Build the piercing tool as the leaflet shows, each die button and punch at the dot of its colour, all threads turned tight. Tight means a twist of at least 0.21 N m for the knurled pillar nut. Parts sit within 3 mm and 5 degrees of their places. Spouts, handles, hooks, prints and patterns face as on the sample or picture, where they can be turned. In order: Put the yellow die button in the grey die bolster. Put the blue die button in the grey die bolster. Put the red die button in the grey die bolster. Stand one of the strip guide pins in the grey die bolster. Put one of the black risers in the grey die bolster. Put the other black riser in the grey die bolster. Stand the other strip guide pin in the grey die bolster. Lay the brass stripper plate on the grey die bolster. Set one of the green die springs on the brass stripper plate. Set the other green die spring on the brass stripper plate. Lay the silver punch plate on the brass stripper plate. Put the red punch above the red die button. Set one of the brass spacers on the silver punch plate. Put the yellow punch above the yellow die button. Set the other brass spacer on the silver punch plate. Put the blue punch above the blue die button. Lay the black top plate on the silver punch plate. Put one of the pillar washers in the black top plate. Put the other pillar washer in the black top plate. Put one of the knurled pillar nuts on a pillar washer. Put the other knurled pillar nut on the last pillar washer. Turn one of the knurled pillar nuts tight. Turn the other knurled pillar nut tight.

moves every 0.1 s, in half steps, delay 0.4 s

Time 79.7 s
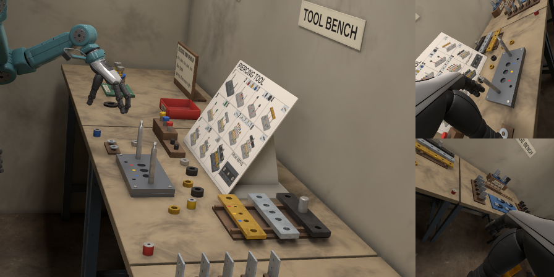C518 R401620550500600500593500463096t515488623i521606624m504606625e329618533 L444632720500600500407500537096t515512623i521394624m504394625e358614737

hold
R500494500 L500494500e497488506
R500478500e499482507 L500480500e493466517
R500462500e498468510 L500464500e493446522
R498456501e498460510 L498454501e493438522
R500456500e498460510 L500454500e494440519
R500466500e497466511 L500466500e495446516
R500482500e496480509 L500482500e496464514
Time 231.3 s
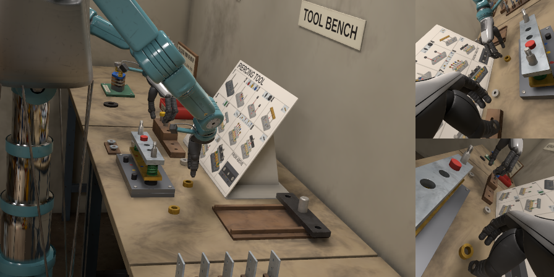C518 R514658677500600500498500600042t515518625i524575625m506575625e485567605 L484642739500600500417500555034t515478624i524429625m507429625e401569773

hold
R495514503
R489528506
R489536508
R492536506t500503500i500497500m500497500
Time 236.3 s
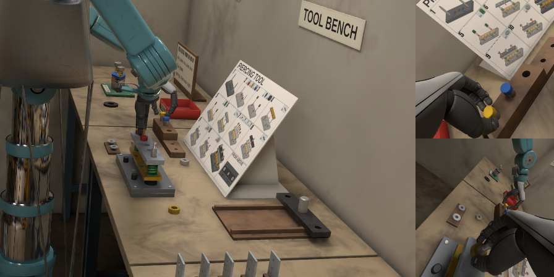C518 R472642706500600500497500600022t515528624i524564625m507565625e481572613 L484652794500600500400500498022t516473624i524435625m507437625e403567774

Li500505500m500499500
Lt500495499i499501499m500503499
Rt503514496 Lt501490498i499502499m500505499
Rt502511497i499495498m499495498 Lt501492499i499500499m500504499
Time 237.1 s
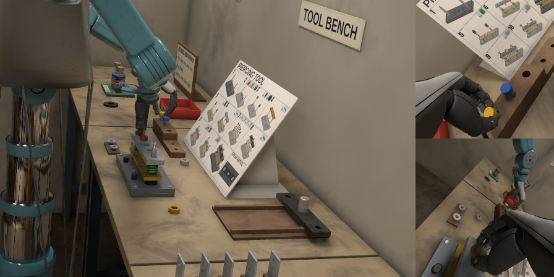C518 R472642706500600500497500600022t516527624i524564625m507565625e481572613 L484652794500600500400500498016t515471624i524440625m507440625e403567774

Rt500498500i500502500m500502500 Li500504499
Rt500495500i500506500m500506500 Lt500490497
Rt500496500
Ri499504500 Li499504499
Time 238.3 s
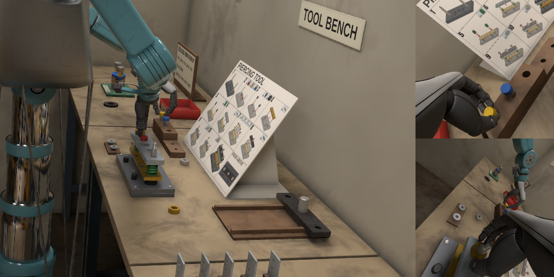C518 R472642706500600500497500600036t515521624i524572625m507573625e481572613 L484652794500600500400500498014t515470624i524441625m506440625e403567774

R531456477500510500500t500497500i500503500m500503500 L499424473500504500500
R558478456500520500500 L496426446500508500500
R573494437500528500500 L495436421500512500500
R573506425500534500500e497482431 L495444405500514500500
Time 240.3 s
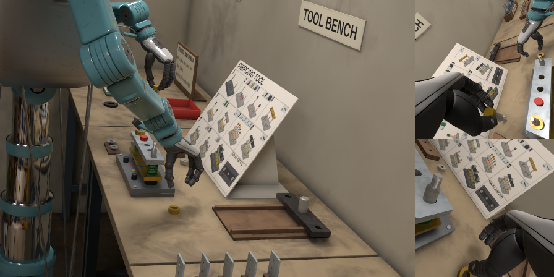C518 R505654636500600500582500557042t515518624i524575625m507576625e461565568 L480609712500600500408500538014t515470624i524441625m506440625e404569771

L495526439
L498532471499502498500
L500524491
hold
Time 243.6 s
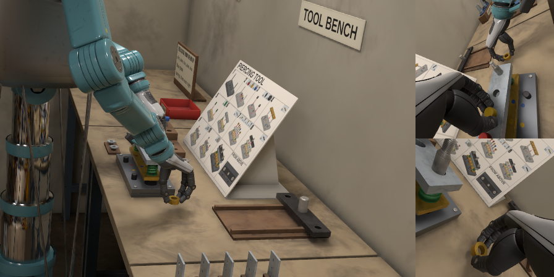C518 R502660633500600500585500552023t515528624i524566625m507566625e456568568 L479643683497600503412496548016t515471624i524441625m507439626e410580746

R469424553e512504510 L502466521t500505500i500492500m500493500
R466432559 L504466546500498500500t500503500
R461452564 L507466573500494500500
R463474563 L508466593499492498500
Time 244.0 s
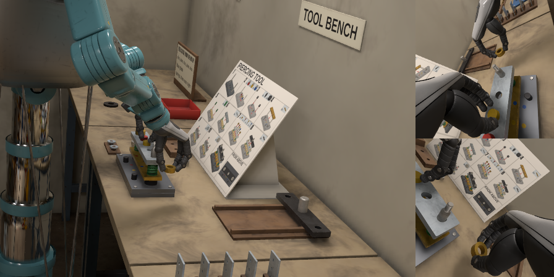C518 R497642642500600500585500552023t515528624i524566625m507566625e458563564 L479639683497600502412496548022t515474624i524437625m507436626e410580747

R474502545 L510474604499492498500e480468574
R486518525 L510486608498492501500
R496516509 L512496609500490500500
L512506609499490498500
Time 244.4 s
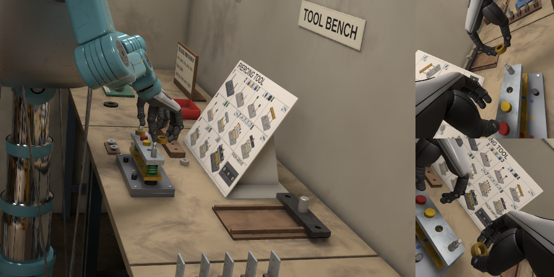C518 R489628654500600500585500552023t515528624i524566625m507566625e459567569 L480632692497600502411496546033t515477624i524429625m507429626e409577754

L511512610499492498500
L511516610500492500500
L510522608500490500500
L512524607499490498500
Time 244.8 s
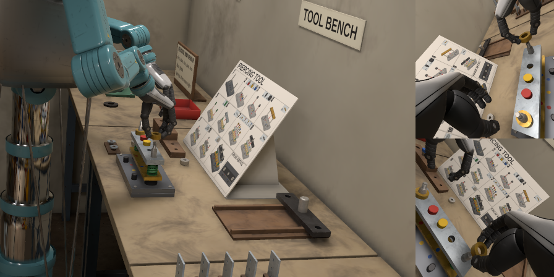C518 R485629660500600500585500552023t515528624i524566625m507566625e456572574 L481628715497600501409497540034t515478624i524429625m507429626e404571769

L512526607501492497500
L510528608501492497500
L509528606499492498500
L511526605500490500500
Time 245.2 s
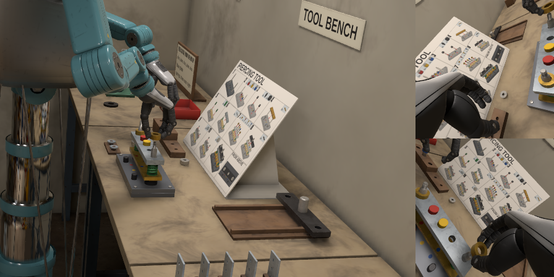C518 R485630660500600500585500552023t515528624i524566625m507566625e456572574 L483631738498600501406498534034t515478624i524429625m507429626e399565777

L511524603500492500500
L509520595501494497500
L507514573
L505508547
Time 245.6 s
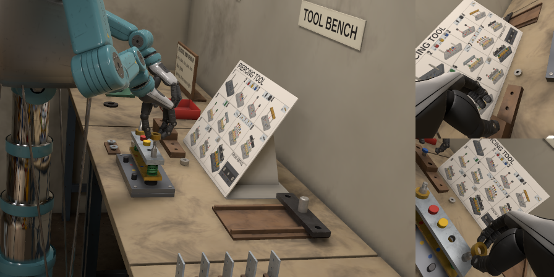C518 R485630660500600500585500552023t515528624i524566625m507566625e456572574 L485637761500600500404500529034t515478624i524429625m507429626e398561781

L503504523500500500500
hold
L500500500
hold
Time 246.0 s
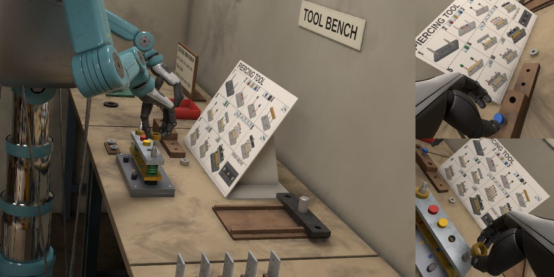C518 R485630660500600500585500552023t515528624i524566625m507566625e456572574 L487641781500600500403500524034t515478624i524429625m507429626e401560781

R500502500 L499502498
R500512500 L502514495
R500522500 L503526489
R500532500 L503536485
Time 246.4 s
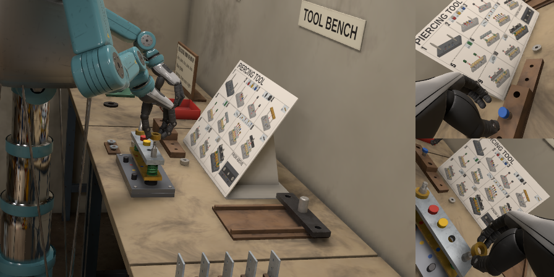C518 R485630660500600500585500552023t515528624i524566625m507566625e456572574 L487642784500600500403500524034t515478624i524429625m507429626e402561780

R500536500 L502538487t500496500i500502500m500504499
R500536500 L501534493501500502500t500494500i500504500m500506499
R500532500 L501526497
R500530500 L501514497t500495500i500504500m500505500
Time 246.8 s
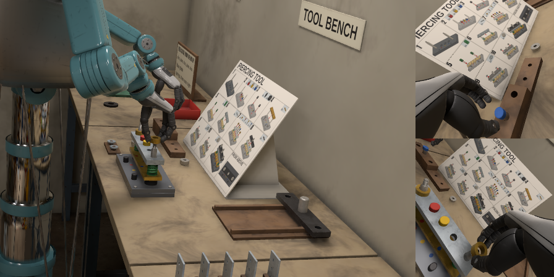C518 R485633660500600500585500552023t515528624i524566625m507566625e456573575 L487646782500600500403500524034t515478624i524429625m507429626e403562778

R500524500 Lt500496500i500504500m500504500
R500514500 Lt500496500i500504500m500504500
Lt500496500i500504500m500505500
Lt500501500i500504500m500499500
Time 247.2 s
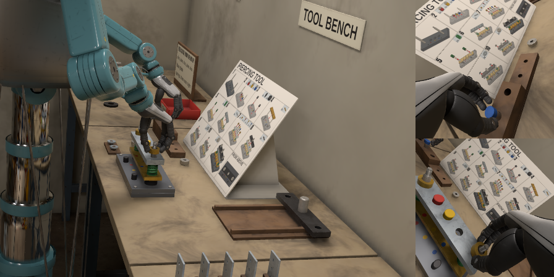C518 R485640660500600500585500552023t515528624i524566625m507566625e454575576 L488652781499600500403500524024t515472624i524432625m507435625e407565773

Li500504500
Li500505500
Ri500495499m499493497 Lt501495499i499500500m500503500
Lt501490498i499502499m500505499
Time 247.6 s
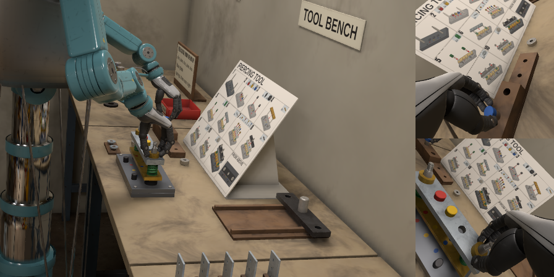C518 R485643660500600500585500552023t515528624i524566625m507566625e453575577 L488652781500600500403500524017t515470625i524437625m507438626e407566773

Lt501492498i499501499
Rt501510498i499496499m500495498 Lt500492498i499504498
Rt500503500i500499500m500498500 Lt500491498m499505498
R500500500t500499500i500501500m500501500
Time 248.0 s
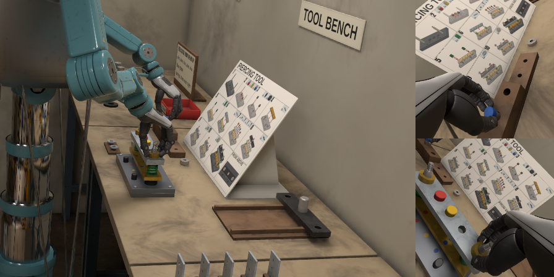C518 R485643660500600500585500552023t515528624i524566625m506565625e453575577 L488652781500600500403500524017t515470624i524439626m507437625e407566773

Rt500499500
Rt500498500i500502500m500502500
Rt500498500i500503500m500503500
Rt500496500i500504500m500504500
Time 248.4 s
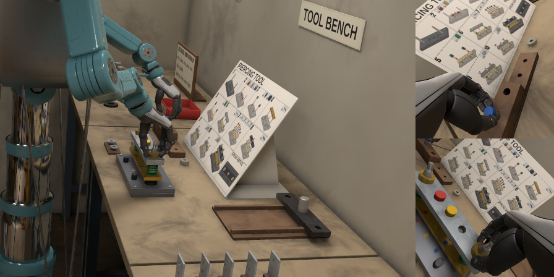C518 R485643660500600500585500552024t515527625i524566625m506566625e453575577 L488652781500600500403500524015t515469624i524439625m506438625e407566773

Rt500497500
hold
hold
L500496500
L500482500
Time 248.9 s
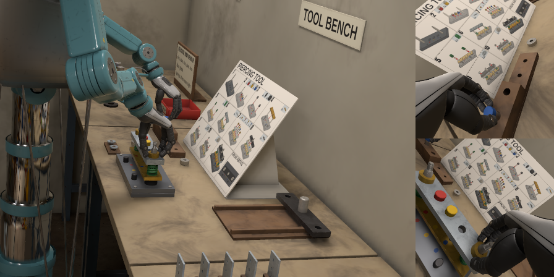C518 R485643660500600500585500552031t515524624i524570625m506569625e453575577 L488652781500600500403500524015t515468624i524439625m506438625e407566773

R500496500 L501462502
R500482500e511494494 L501442502e476466544
R500466500m500501500e514490493 L500428496
R500450500e513488491 L498424474t500490497i499504499m500506498
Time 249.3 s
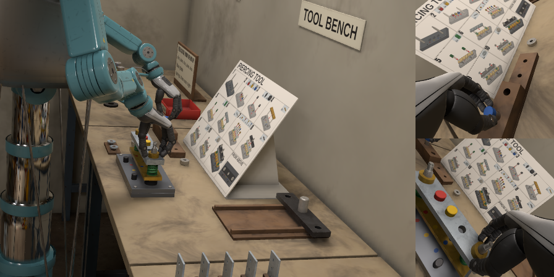C518 R485643660500600500585500552034t515522624i524571625m506571625e453575577 L488652781499600500403499524015t515468624i524439625m506438625e407566773

R505440497t500498500i499502500m500503500e517484489 L497426447t500488496i499505499m500507497
R534442491500502500500t500492500i499508500m500508500 L493436422
R565448481500504500500t500489500i500512500m500511500 L494444408
R584452476500506500500i500509500 L495454401
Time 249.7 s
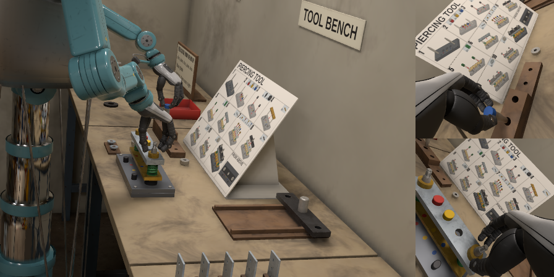C518 R485638660500600500585500552034t515522624i524571625m506571625e455574576 L488639780500600501403499524015t515468624i524439625m506438625e402559781

R594452473500508500500 L495458396t499488496
R600456472500508500500 L492462396
R602462471500508500500t500499500 L490464396
R604466470500508500500 L492468396
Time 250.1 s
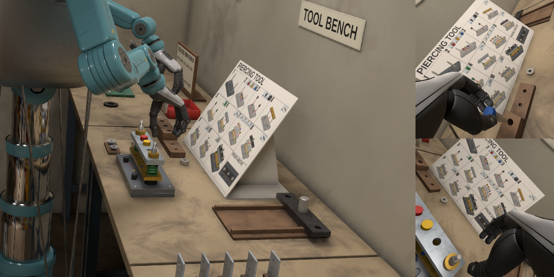C518 R494626658500600500586500550052t515514625i524580625m506581625e460570573 L487626763500600501403499524014t515468624i523439625m506438625e397555786

R605468472499508498500 L494470395
R607470471499510498500 L494472395
R606472469500510500500 L491474394
R606472469500508500500 L491478394
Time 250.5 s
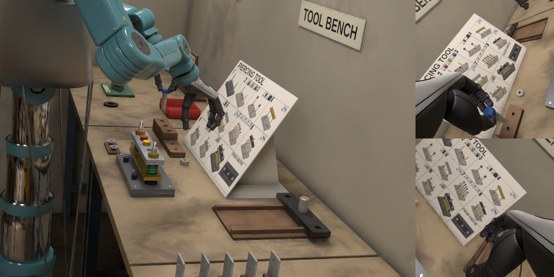C518 R516617652500600500589500545057t515511624i524583625m506583625e469562571 L485618741500600501403500524014t514468624i523439625m506438625e399558783

R604474470500508500500 L493480393
R605476472501508497500 L492480391
R607478471501508497500 L492484391e544520434
R606478469499510498500 L492488391e543516427
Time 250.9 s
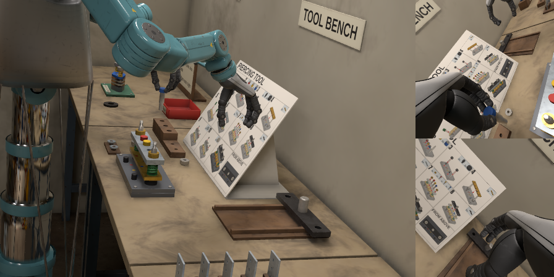C518 R539610646499600500592501539058t515510624i524583625m506583625e477557573 L484612718500600500403500524014t514468624i523439625m506438625e406565775

R604476470500510500500 L493494393e537516421
R600476472500508500500 L492506400e529518421
R592476474499506498500 L493518411e519516429
R571482480 L494528442
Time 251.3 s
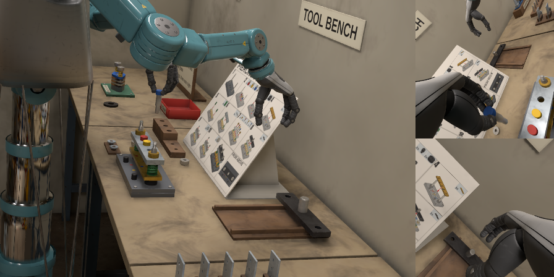C518 R562605640500600500594500534058t515510624i524583625m506583625e485555580 L483608695500600500403500524014t514468624i523439625m506438625e415570761

R547488486 L497530472
R524494494 L498522492
hold
hold
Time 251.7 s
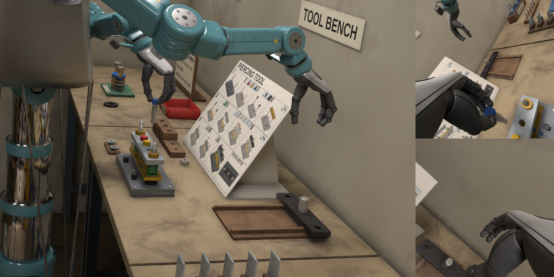C518 R582600634499600501596501528058t515510624i524583625m506583625e494550592 L482611675499600500403499524014t514468624i523439625m506438625e422574745

hold
hold
hold
hold
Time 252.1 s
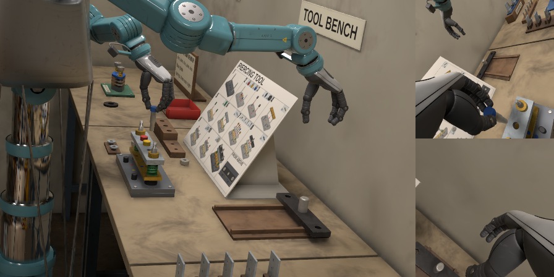C518 R587599633500600500596500528058t515510624i524583625m506583625e497547598 L482614673500600500403499524014t514468624i523439625m506438625e421575742

L501498502
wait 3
L497518499498500496500
L495536498497500495500
L496552500
L500558500
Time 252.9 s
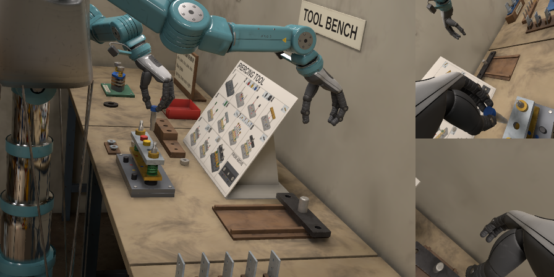C518 R587599633500600500596500528058t515510624i524583625m506583625e497547598 L482614673500600500403500524014t514468624i523439625m506438625e421575742

L500556500
L499548498
L499548498e493506495
L500552500t500489497m500508496e494504492
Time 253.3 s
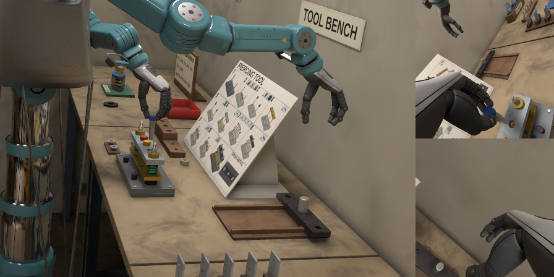C518 R587599633500600500596500528058t515510624i524583625m506583625e497547598 L481623673502600499403502524014t514468624i523439625m506438625e418577742

L501546502e494504492
L500536500
L500528500
L500522500
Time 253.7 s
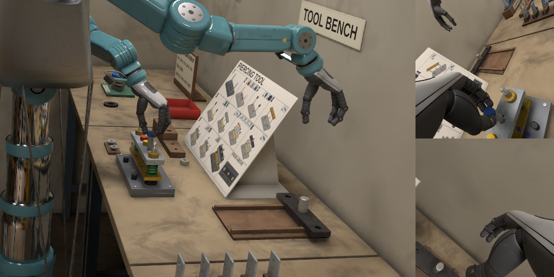C518 R587599633500600500596500528058t515510624i524583625m506583625e497548598 L481634673502600499403502524014t514468624i523439625m506438625e416579740

L500514500
hold
hold
R497510499 Lt500491498i500503499m500506498
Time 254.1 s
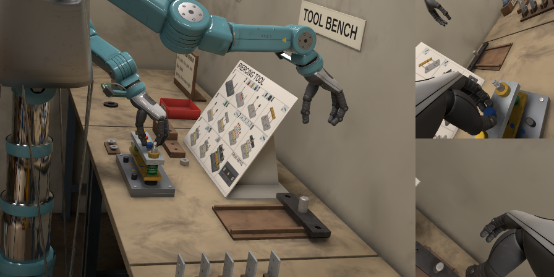C518 R587599633500600500596500528058t515510624i524583625m506583625e497547598 L481642673502600499403502524014t514468624i523440625m506438625e414580738

R496518500 Lt500497499i500501499m500502499
R496514500 L500498500t500501500i500499500m500499500
L500496500t500501500i500499500m500499500
R500500500 L500490500t500502500i500498500m500498500
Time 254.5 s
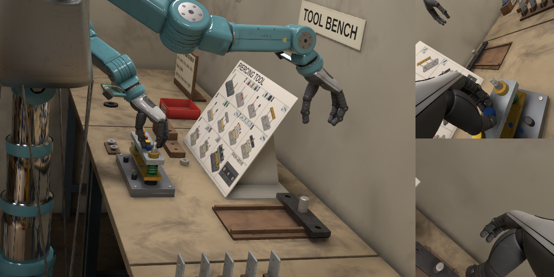C518 R587599633500600500596500528058t515510624i524583625m506583625e497547598 L481643673502600499403502524014t514468624i523440625m506438625e414580737

L500482500t500502500i500497500m500498500
L500474500t500504500i500494500m500496500
L499470503t501502500i500497500m500498500
L498464517500502500500t501506500i500492500m500493500
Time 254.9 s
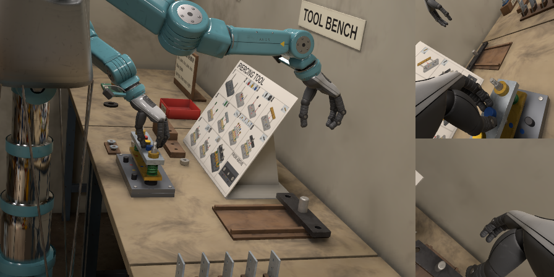C518 R586601633500600500596500528058t515510624i524583625m506583625e497549598 L481642673502600499403502524018t514470624i524438625m506437625e414580737

L493458533500506500500t501507500i500492500m500493500
L490446553500510500500e501478570
R500500500 L487438570501512502500
L486438580501514502500
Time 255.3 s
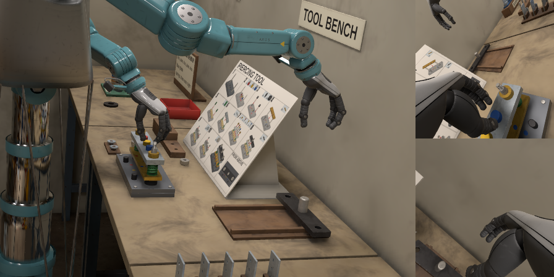C518 R586602633500600500596500528058t515510624i524583625m506583625e497549598 L481636673502600499403502524025t514474624i524434625m507433625e415580739

L484442585501516502500
L484448590501516502500
L483452593501514502500
L482456593501514502500e469438587
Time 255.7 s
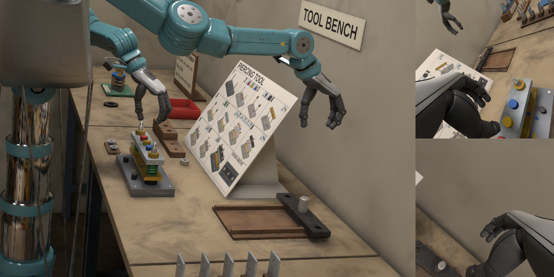C518 R586602633500600500596500528058t515510624i524583625m506583625e497549598 L479624686502600499405502531039t515480624i524426625m507427625e414576752

L483458595501516502500
L484460597501516502500
L483460595501514502500
L484462590501514502500
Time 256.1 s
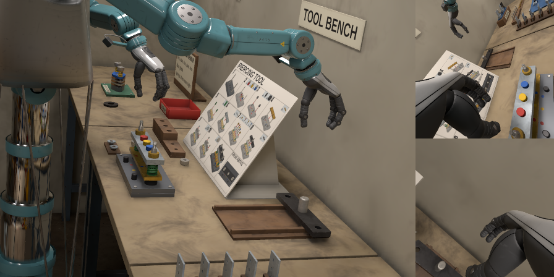C518 R586602633500600500596500528058t515510624i524583625m506583625e497549598 L475613705501600500409501542039t515480624i524426625m507426625e409566771

L487464582501512502500
L490472562
L492480540
L495490521
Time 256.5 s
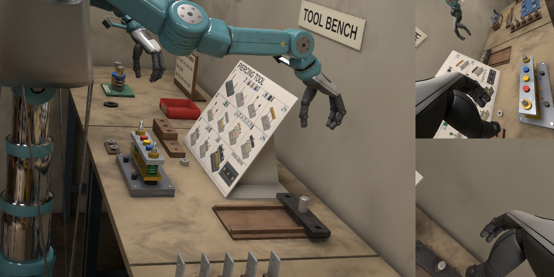C518 R586602633500600500596500528058t515510624i524583625m506583625e497549598 L470605725501600500414501552039t515480624i524426625m507426625e399552787

hold
hold
hold
hold
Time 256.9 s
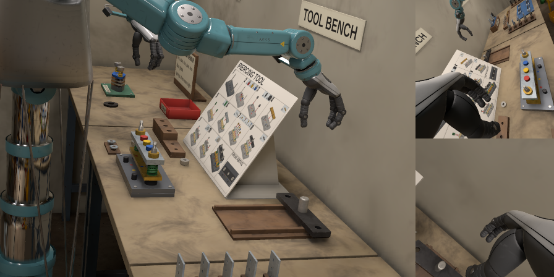C518 R586602633500600500596500528058t515510624i524583625m506583625e497549598 L468599737500600500417500555039t515480624i524426625m507426625e392543794

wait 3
R500502500 L499504498
R500512500e501512502 L499512498e499518498
R500524500e499530503 L500524500e496536497
R500536500e499544503 L501534502e496548497
R501544502e498550505 L500544500e496554497
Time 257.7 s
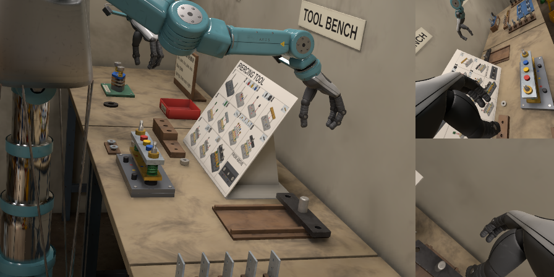C518 R586602633500600500596500528058t515510624i524583625m506583625e497549598 L468599737500600501416500555039t515480624i524426625m507426625e391542794

R501554502e499554507 L500554500e497560495
R500552500e498552505 L500552500e498558496
R500542500e500548500 L500542500e499550498
R500538500e500546500 L500538500500502500500e500546500
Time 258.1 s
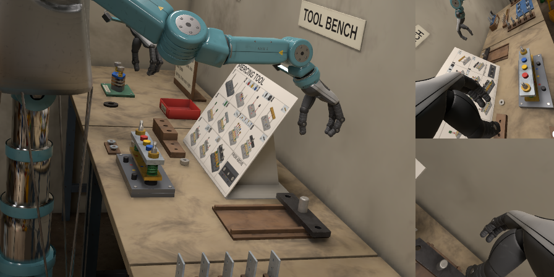C518 R586608633500600500596500528058t515510624i524583625m506583625e496554598 L468605737500600500416500555039t515480624i524426625m507426625e391549794

R499542498e500546500 L500542500e500548500
R500540500e502544499 L500540500e500546500
R500540500e502544499 L500540500e500548500
R500540500e502546499 L500538500e500546500
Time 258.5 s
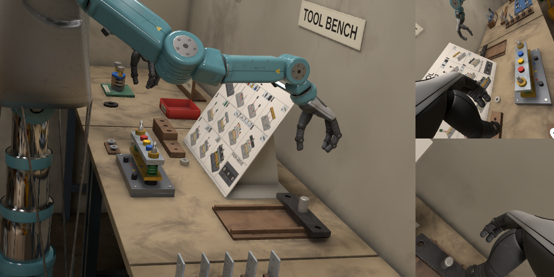C518 R586618633500600500596500528058t515510624i524583625m506583625e496565599 L468615737500600500417500555039t515480624i524426625m507426625e390560793

R500540500e502546499 L500540500e500546500
R500540500e502546499 L500542500e500546500
R500538500e502546499 L500538500e500546500
R500540500e502546499 L500538500e500546500
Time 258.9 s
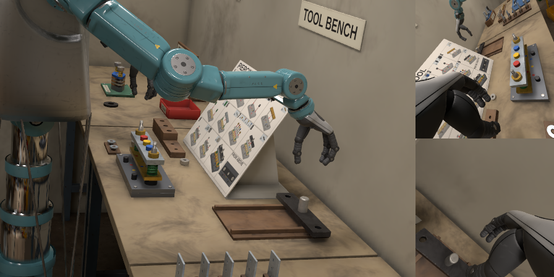C518 R586627633500600500596500528058t515510624i524583625m506583625e496575599 L468624737500600500417500556039t515480624i524426625m507426625e390571793

R500538500e502546499 L500538500e501546502
R500538500e502546499 L500538500e501546502
R500538500e502546499 L500538500e500548500
R500536500e502546499 L500538500e500548500
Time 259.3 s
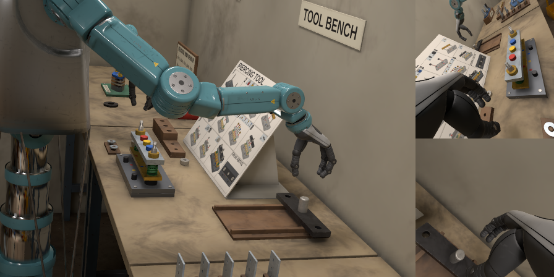C518 R586635633500600500596500528058t515510624i524583625m506583625e496585599 L468633737500600500417500556039t515480624i524426625m507426625e390580793

R499528498e503546496 L500528500e501544502
R499516498e503534496 L500516500e501534502
R500506500e500516500 Le500518500
hold
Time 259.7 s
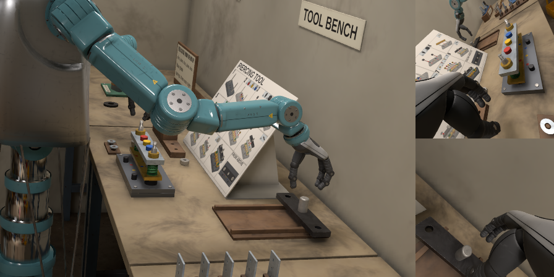C518 R586644633500600500596500528058t515510624i524583625m506583625e496595598 L468641737500600500417500556039t515480624i524426625m507426625e390590793

hold
R500502500
hold
R501508502
